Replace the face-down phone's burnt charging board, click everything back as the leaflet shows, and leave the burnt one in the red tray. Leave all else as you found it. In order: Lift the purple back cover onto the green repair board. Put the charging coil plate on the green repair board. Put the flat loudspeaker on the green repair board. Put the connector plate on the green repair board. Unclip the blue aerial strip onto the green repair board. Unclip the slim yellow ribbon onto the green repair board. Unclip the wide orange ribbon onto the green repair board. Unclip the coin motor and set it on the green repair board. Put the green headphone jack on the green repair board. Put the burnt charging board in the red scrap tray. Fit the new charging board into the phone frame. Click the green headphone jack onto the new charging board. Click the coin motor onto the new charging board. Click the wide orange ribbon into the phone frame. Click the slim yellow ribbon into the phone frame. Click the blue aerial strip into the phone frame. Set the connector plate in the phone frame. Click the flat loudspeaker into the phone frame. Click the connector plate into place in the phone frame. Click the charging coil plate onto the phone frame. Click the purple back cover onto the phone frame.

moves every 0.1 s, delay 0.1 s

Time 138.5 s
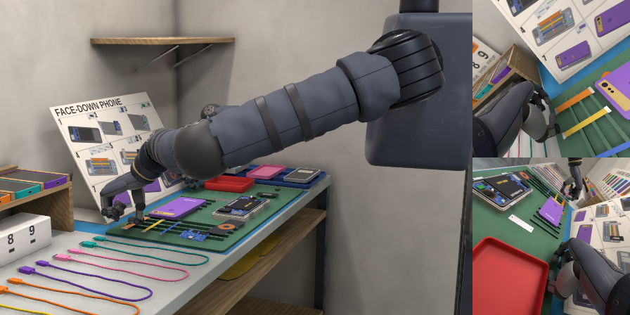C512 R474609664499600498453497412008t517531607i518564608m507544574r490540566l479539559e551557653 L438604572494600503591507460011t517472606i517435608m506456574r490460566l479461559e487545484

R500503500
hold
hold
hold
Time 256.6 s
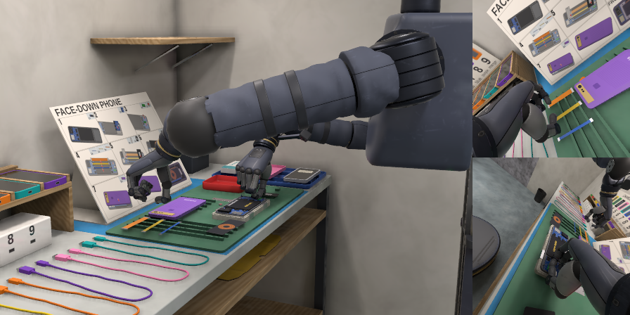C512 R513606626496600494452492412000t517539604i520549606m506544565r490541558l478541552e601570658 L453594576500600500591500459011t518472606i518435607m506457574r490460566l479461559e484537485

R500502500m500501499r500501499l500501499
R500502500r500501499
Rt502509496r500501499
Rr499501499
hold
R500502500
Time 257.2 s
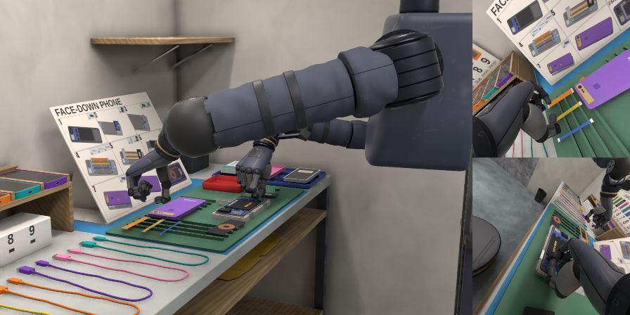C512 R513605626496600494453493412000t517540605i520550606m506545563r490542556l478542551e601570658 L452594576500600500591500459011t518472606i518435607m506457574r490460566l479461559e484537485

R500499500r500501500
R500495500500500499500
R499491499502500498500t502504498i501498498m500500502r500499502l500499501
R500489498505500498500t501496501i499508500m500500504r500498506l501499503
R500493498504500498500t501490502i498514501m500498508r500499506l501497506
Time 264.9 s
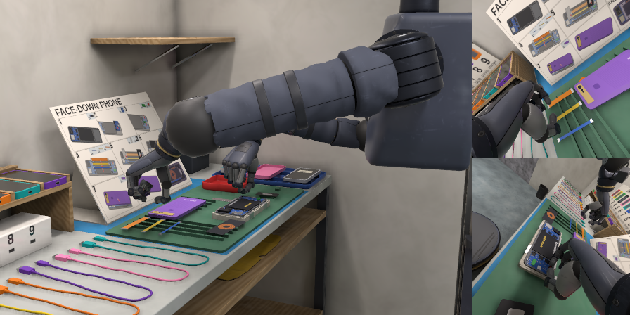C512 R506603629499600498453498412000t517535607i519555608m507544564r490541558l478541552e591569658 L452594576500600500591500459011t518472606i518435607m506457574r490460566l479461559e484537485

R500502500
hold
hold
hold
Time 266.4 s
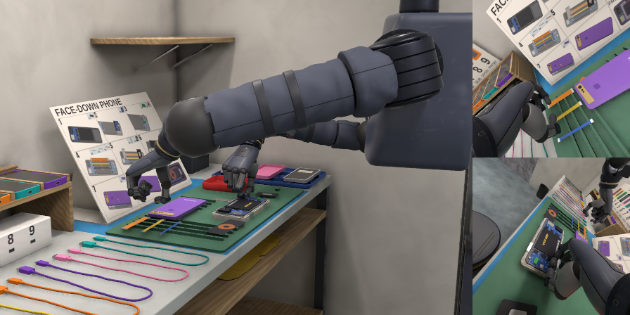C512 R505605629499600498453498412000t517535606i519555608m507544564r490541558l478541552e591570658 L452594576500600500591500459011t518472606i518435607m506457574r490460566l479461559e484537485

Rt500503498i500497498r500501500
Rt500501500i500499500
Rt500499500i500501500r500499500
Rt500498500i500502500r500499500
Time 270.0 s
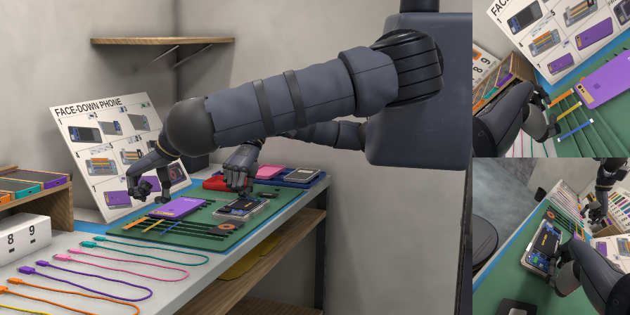C512 R505605630497600494453493412000t517540606i519552608m507544574r490540566l479539559e592570658 L452594576500600500591500459011t518472606i518435607m506457574r490460566l479461559e484537485

R500504500500500500500m500500497l501500497
Rm500500497r500500497
Rm500500497r500500497l501501497
R500506500m500500497
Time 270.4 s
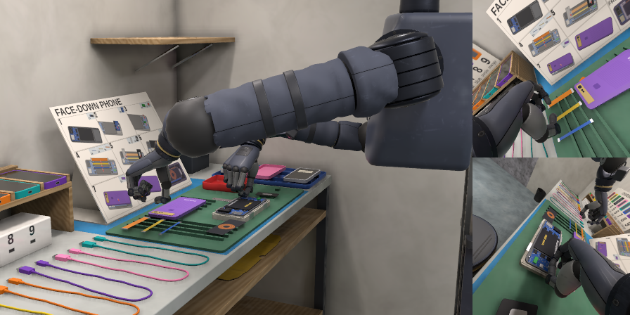C512 R505605630496600494453493412000t517540605i519551607m507544570r491540562l480539556e593570658 L452594576500600500591500459011t518472606i518435607m506457574r490460566l479461559e484537485

R500509500m500500497r500500497l500500498
R500511500m500500497l500500498
R500512500m500500497r499500497l500500498
R500512500m500500497r499501498
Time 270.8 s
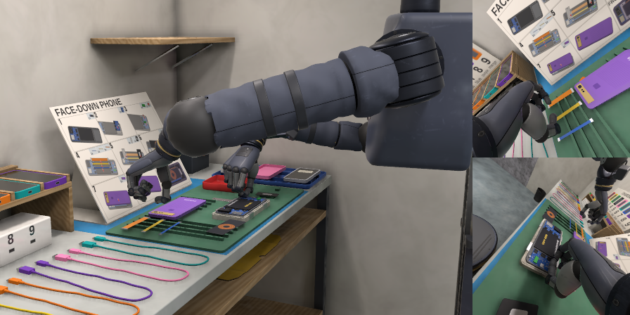C512 R505606630496600494453492412000t517540605i520550606m507544566r491539559l479540554e593570657 L453594576500600500591500459011t518472606i518435607m506457574r490460566l479461559e484537485

R500511500l500501499
R500508500m500501498r500501499l500501499
R500505500r500501499
R500503500r500501499l500501499
R500502500r500501499
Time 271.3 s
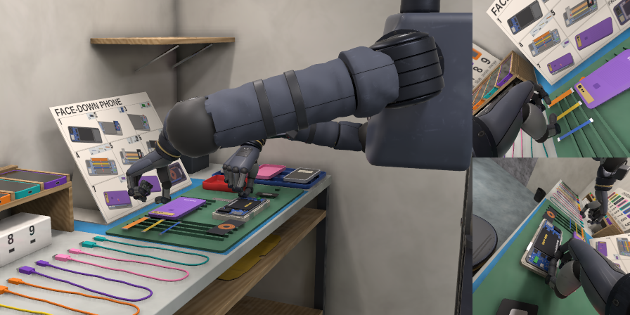C512 R505606630496600494453493412000t517540605i520550606m507545563r490540557l479541552e593570657 L452594576500600500591500459011t518472606i518435607m506457574r490460566l479461559e484537485

R500502500r500502499
hold
R500502500
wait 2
R500499500
R500495500
R500491499503500499500t501504498i501498498m500500502r500500502l500499501
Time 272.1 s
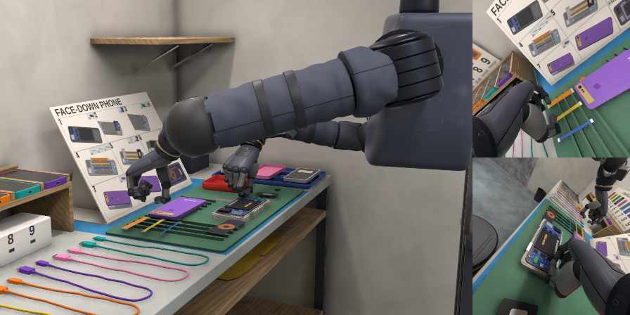C512 R505605630497600494453493412000t517540606i519550607m507545563r490543556l478542551e593570658 L452594576500600500591500459011t518472606i518435607m506457574r490460566l479461559e484537485

R500489498505500498500t500496501i499506500m500499504r500499503l501499503
R500492498t500491502i498512501m499499509r500498508l501498507
Rt500491502i498511501m499500507r500499505l500499505
Rt500494501
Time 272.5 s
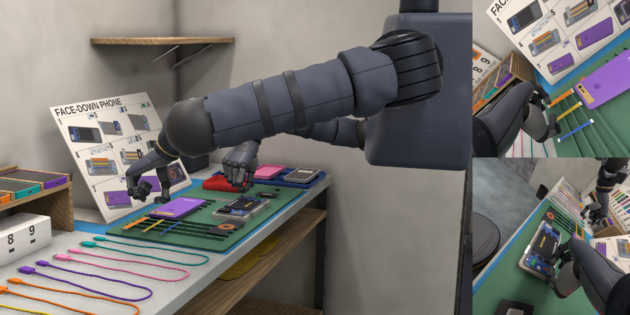C512 R505602629498600498453498412000t517537606i519556607m507544567r490541560l479540554e591569659 L452594576500600500591500459011t518472606i518435607m506457574r490460566l479461559e484537485

Rt500498499m500500502r500500502l500500502
Rm500500502
hold
Rm500500502r500500502l500500501
hold
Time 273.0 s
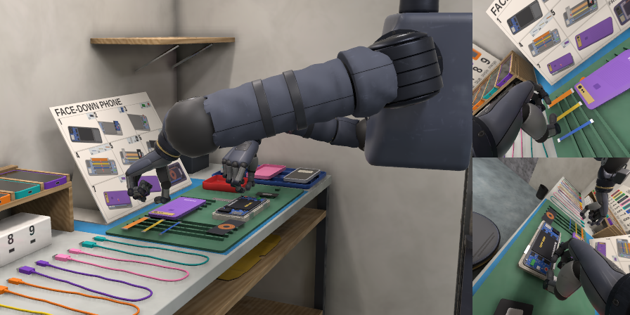C512 R505602629498600498453498412007t517531606i518563608m506544573r490541565l479539559e591569659 L452594576500600500591500459011t518472606i518435607m506457574r490460566l479461559e484537485

hold
L493503498
L485507495
L474511492501500501500
L468514491501501502500
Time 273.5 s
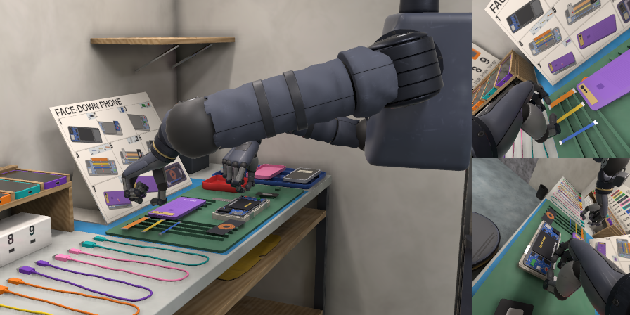C512 R505602629498600498453497412007t517531606i518563608m506544574r490541566l478539559e591569659 L449596575500600500591500459011t518472606i518435607m506457574r490460566l479461559e484537485

L473516492
L484516496e501504502
L493513499e501503502
L498508500e501503501
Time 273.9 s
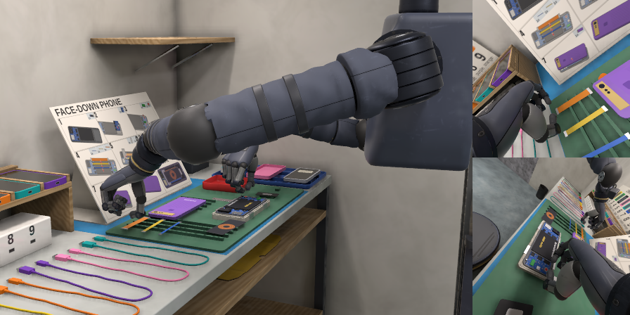C512 R505602629499600498453498412007t517531606i518563608m506544574r490541566l478539559e591569659 L439602572499600500591501458011t518472606i518435607m506457574r490460566l479461559e485539485

L500504499e501502500
hold
L500500500
hold
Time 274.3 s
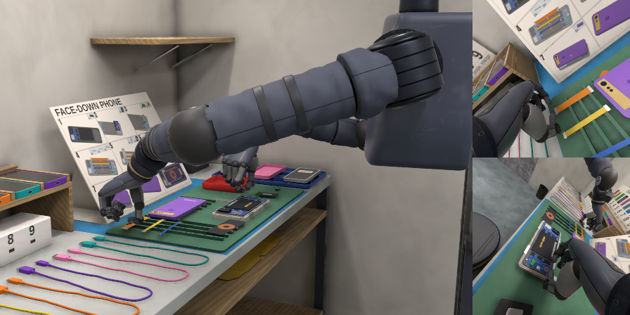C512 R505602629498600498453498412007t517531606i518563608m506544574r490541566l478539559e591569659 L438605572498600501591502458011t518472606i518435607m506457574r490460566l479461559e485540485

hold
hold
hold
L500504500504500499500
L500509500506500499500
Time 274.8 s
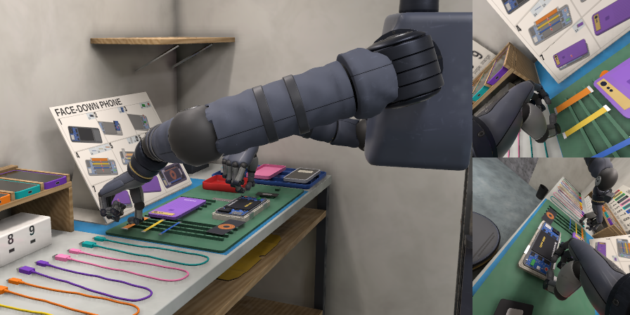C512 R505602629498600498453497412007t517531606i518563608m506544574r490541566l478539559e591569659 L438605573499600503591502458011t518472606i518435607m506457574r490460566l479461559e485541485

L500510498505500499500
L500507499
L500504500
L501503501
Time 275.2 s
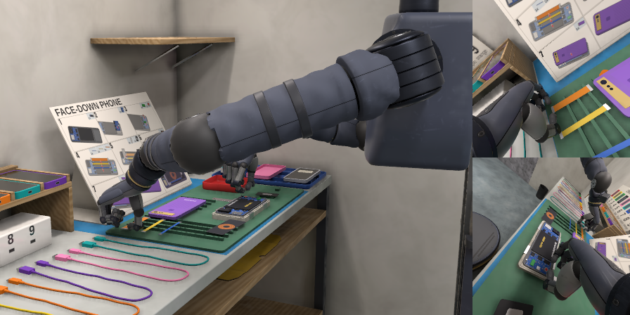C512 R505602629499600498453498412007t517531606i518563608m506544574r490541566l478539559e591569659 L438608572499600507591503458011t518472606i518435607m506457574r490460566l479461559e486543483

hold
hold
L500500499t500496500i500504500
Lt500495500
Li500504500
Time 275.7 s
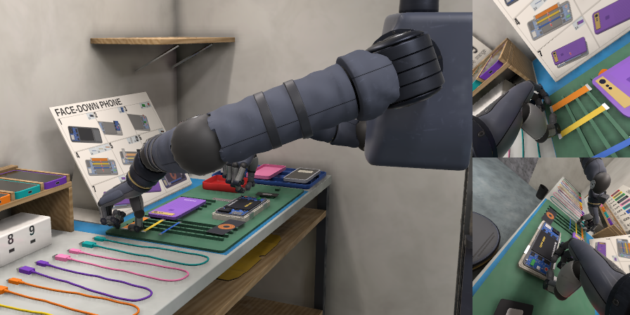C512 R505602629498600498453497412007t517531606i518563608m506544574r490541566l478539559e591569659 L438609572499600507591503458009t518470606i518437607m506457574r490460566l479461559e486543484

Li501505500
Lt500498500
Lt500499500i500502500
Lt500500499i500501499m500500499r500500499
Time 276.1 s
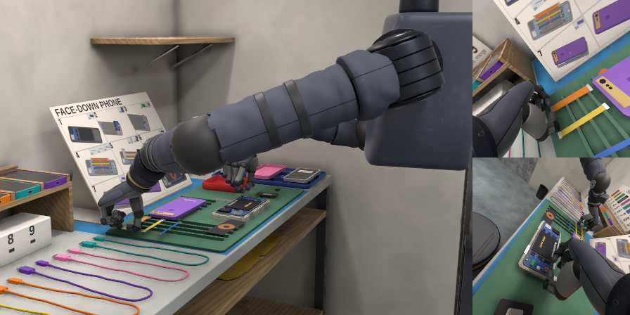C512 R505602629498600498453497412007t517531606i518563608m506544574r490541566l478539559e591569659 L438609572499600507591503458004t518467607i519441608m506457574r490460566l479461559e486543484

Lt500498498i500502498m500500497r500500497l500500497
Ll501500497
Lt500496499i500504499m500500497r500500497
Lm500500497r500500497l501499498
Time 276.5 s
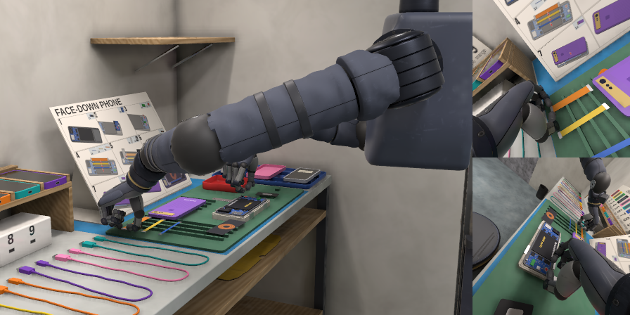C512 R505602629498600498453497412007t517531606i518563608m506544574r490541566l478539559e591569659 L438609572499600507591503458004t518467606i518440607m506456572r490460564l479461557e486543484

Lm500500497l500500498
Li501504498m500500497r500500497l500500498
L500498500m500500497r500499498l500499498
L500497500
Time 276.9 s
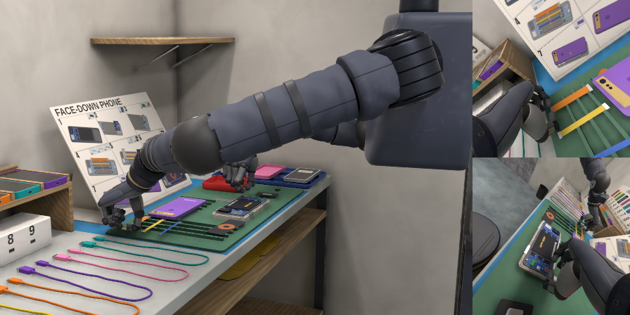C512 R505602629498600498453497412007t517531606i518563608m506544574r490541566l478539559e591569659 L438609572499600507591503458004t518467607i518441608m507456568r490460561l479460555e486543484

L500495500
L500493500m500499499r499499499
L500492500
L500492500
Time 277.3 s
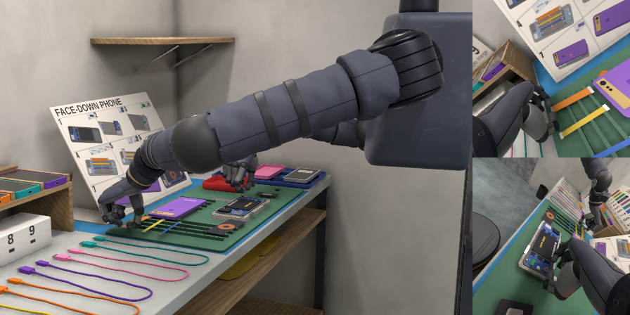C512 R505602629499600498453497412007t517531606i518563608m506544574r490541566l478539559e591569659 L438607572499600507591503458004t518467607i518441608m507456566r490459559l479459553e486543483

hold
hold
hold
hold
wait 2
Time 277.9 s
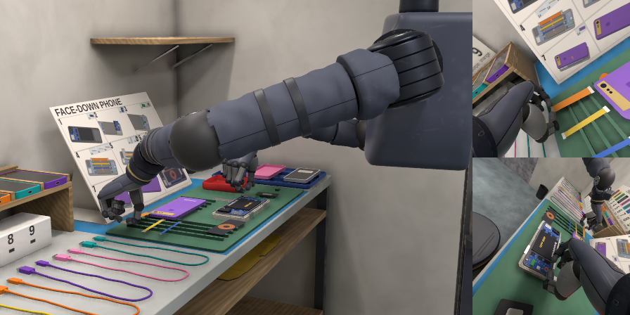C512 R505602629498600498453497412007t517531606i518563608m506544574r490541566l478539559e591569659 L438605572499600507591503458004t518467607i518441608m507455566r490458559l479459553e486542483

hold
R501498501t500505500i500495500 L500489500
R501497501499499500500 L502479500
R502496503498497500500i500495500 L507479503e496488499
R503497504498496501500i500495500 L515488507499500500500
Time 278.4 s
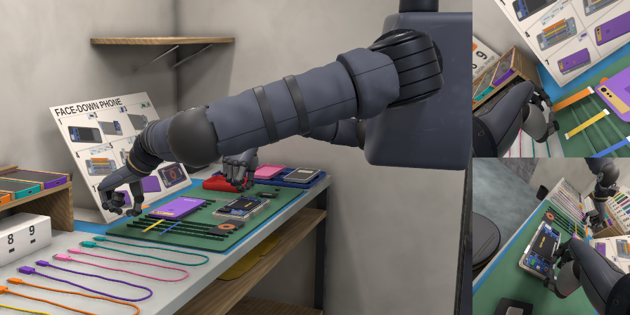C512 R506601630499600497454497411001t517535606i518559608m506544574r490541566l478539559e591568659 L439599573499600507591504458004t518467607i518441608m507455566r490458559l479459553e485540482

R503499505498497501500i500495500 L526494515499499500500
R503500504498497501500t500501500i501495500 L536498521499499500500
R502500503t500502500i501495499 L541500523499499500500
R501500502499499500500t500503500 L542500523498499500500
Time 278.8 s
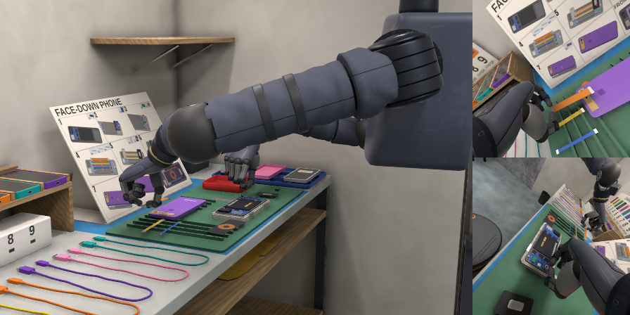C512 R507600631497600494459493409000t517537606i519553608m506544574r490541566l478539559e592568660 L453597581499600506591503459004t518467607i518441608m507455566r490458559l479459553e485540487

Rt500504500i500498500 L542500523498499501500e501502524
Rt500504500 L541500523499499501500
Rt500504500i500499500 L541500523499498500500
Rt501502498i501497498m500500499r500500499 L541500523499498500500
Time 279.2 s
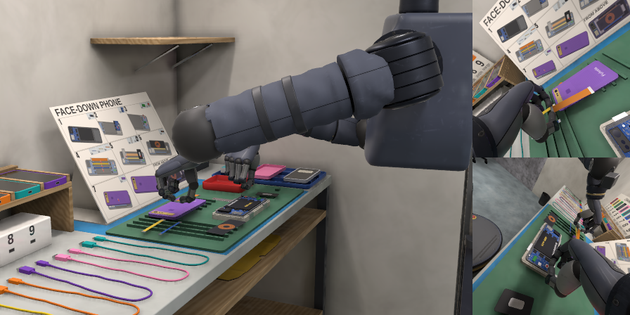C512 R507600632497600493459493409000t517540607i519552609m506544574r490541566l478539559e592568660 L468597589498600504592504461004t518467607i518441608m507455566r490458559l479459553e485541495

Rt501502498m500500497r500500497l501500498 L542501523498499500500
L541501522
Rm500500497r500500497l500500497 L538503521499499500500e510505531
Ri500497499m500500497r499500497 L534506519499499501500e511505529
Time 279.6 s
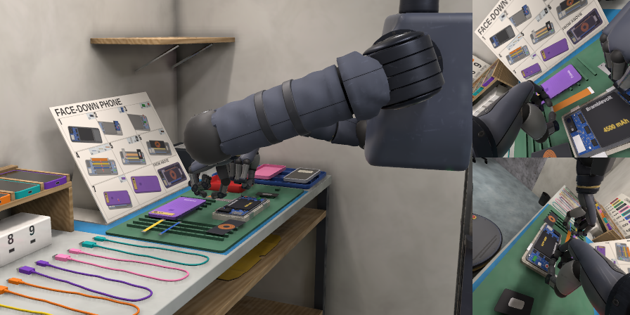C512 R507600632497600493459493409000t518540606i520551608m506544571r490541563l479539558e592568660 L486597599498600502593503462004t518467607i518441608m507455566r490458559l479459553e489545508

Rl500501498 L525509514499499501500
Rm500500498 L516511508e511514511
Rr500501499 L506510503e509515503
Rt500502499i500498499 L501509500e506513499
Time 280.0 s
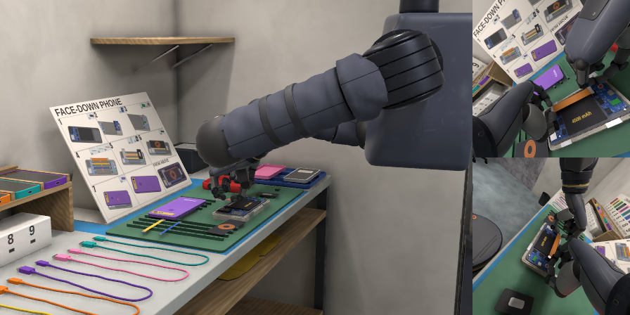C512 R507600632497600493459493409000t517540606i519551608m506544568r490541561l478540555e592568660 L495602604497600501593503463004t518467607i518441608m507455566r490458559l479459553e494550517

L500508499e503508498
L500507500e502505499
L500505500e503506499
L500505500e504508498
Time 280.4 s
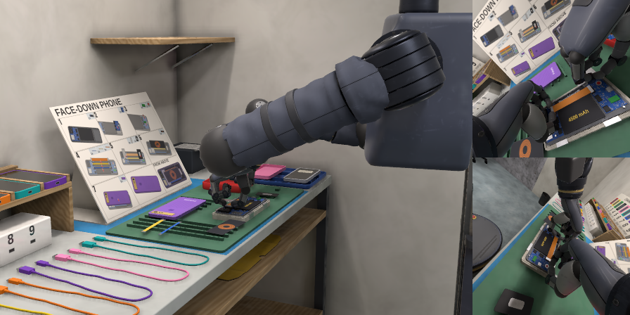C512 R507600632497600493459493409000t517540606i519551608m506544568r490541560l479540555e592568660 L495605604497600501593503463004t518467607i518441608m507455566r490458559l479459553e496553516

Le503506499
Ri501499499
Rt501501499
hold
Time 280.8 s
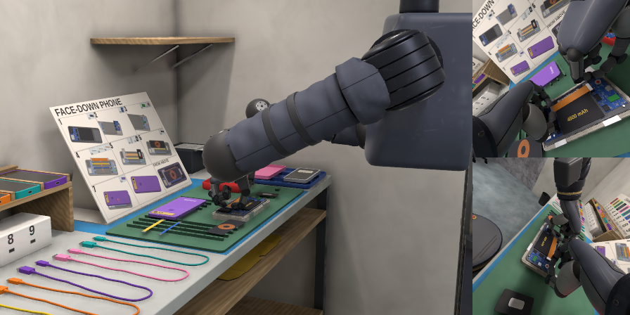C512 R507600632497600493459493409000t517540606i520551608m506544568r490541560l479540555e592568660 L495605604497600501593503463004t518467607i518441608m507455566r490458559l479459553e496554516

Rt500501499
hold
Lt501497498
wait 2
Ri500498499 L500500500500501500500
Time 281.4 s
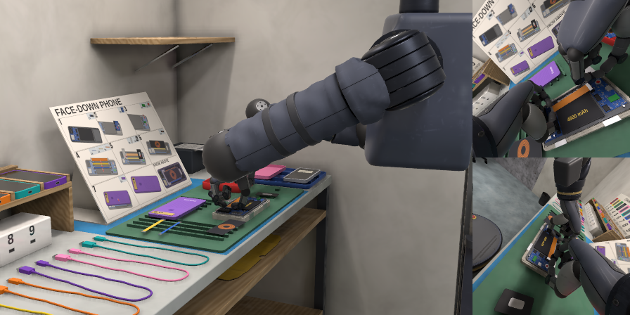C512 R507600632497600493459493409000t517539606i520551608m506544568r490541560l479540555e592568660 L495605604497600501593503463004t518467607i519441608m507455566r490458559l479459553e496554516

L500500500500502500500
hold
hold
hold
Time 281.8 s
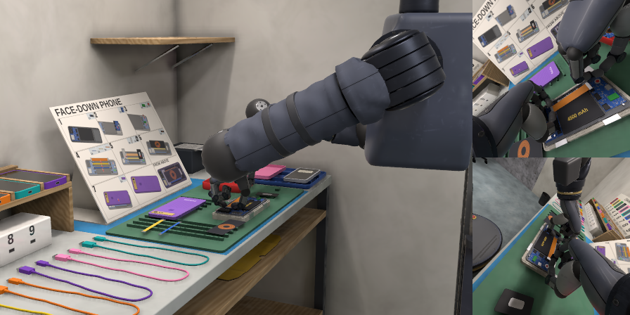C512 R507600632497600493459493409000t517539606i520551608m506544568r490541560l479540555e592568660 L495605604497600501592503462004t518467607i519441608m507455566r490458559l479459553e496554516

Rt501502499
hold
hold
Rt500502499
hold
hold
L501500501500502500500
L501500501500503500500
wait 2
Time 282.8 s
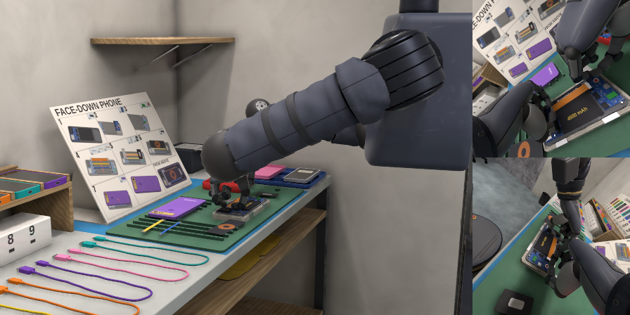C512 R507600632497600493459493409000t517539606i520551608m506544568r490541560l479540555e592568660 L495605604497600501591503459004t518467607i518441608m507455566r490458559l479459553e496554515

hold
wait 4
R497502492
R493504483
R491505478500499500500
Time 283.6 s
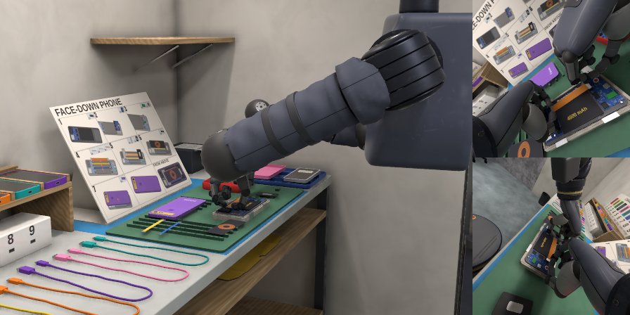C512 R506601629497600493459493409000t517539606i520551608m506544568r490541560l479540555e591568659 L495605604497600501591503459004t518467607i518441608m507455566r490458559l479459553e496554515

R490506478
R492506482
R495506489
R498505495
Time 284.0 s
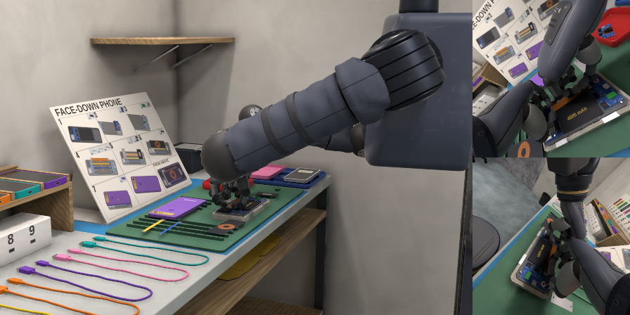C512 R502604621498600494460493409000t517539606i520551608m506544568r490541560l479540555e586572656 L495605604497600501591503459004t518467607i518441608m507455566r490458559l479459553e496554515

R500504498 Li500503499
R501504500 Li500504498
R500503500
R500502501t501503498i500497498m500500499l500500499
